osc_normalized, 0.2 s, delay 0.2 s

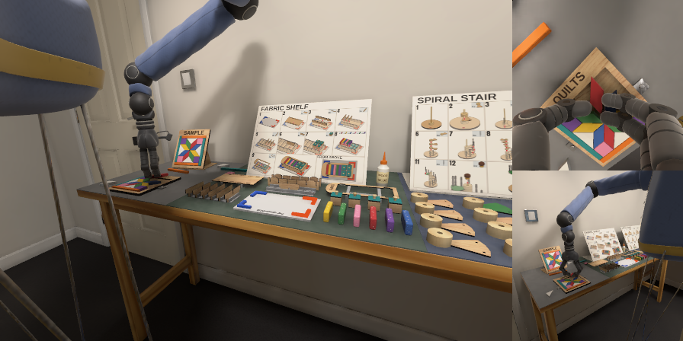R 599 -7 29, 0 -1 -100, -95 -30 0, 13, tips 0 -21 159, 15 15 160, -15 15 160. Camera -227 -426 254, 96 4 -26, 2 -100 -5

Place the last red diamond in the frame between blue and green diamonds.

[-0.003, 0.013, -0.007, 0.000, 0.000, 0.001, 1.00, 0.000, 0.000, 0.000, 0.000, 0.000, 0.000, 0.000, 0.000, 0.000]
